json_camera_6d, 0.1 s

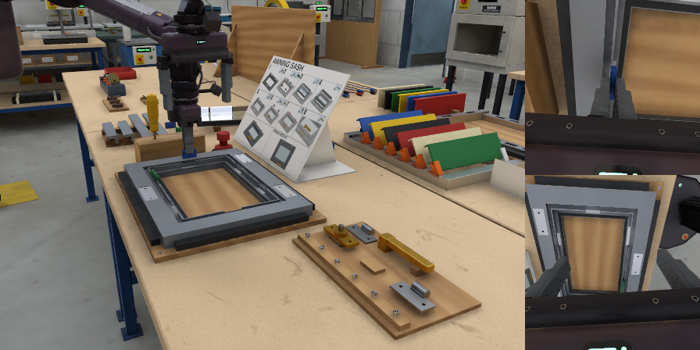R -121 -142 848, 0 93 37, -83 21 -51, 110. L -194 -71 1181, 0 93 37, 43 33 -84, 6. Base. Camera 452, 0 -93 -37
{"right": {"position": [-0.121, -0.142, 0.848], "rotation": [0.553, 0.312, -0.773, -0.833, 0.207, -0.512], "gripper": 0.110}, "left": {"position": [-0.194, -0.071, 1.181], "rotation": [0.903, -0.162, 0.398, 0.430, 0.335, -0.839], "gripper": 0.006}, "base": [0.000, 0.000, 0.000]}

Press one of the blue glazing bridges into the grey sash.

{"right": {"position": [-0.121, -0.142, 0.848], "rotation": [0.553, 0.312, -0.773, -0.833, 0.207, -0.512], "gripper": 0.110}, "left": {"position": [-0.195, -0.071, 1.181], "rotation": [0.903, -0.162, 0.399, 0.430, 0.335, -0.838], "gripper": 0.000}, "base": [0.000, 0.000, 0.000]}
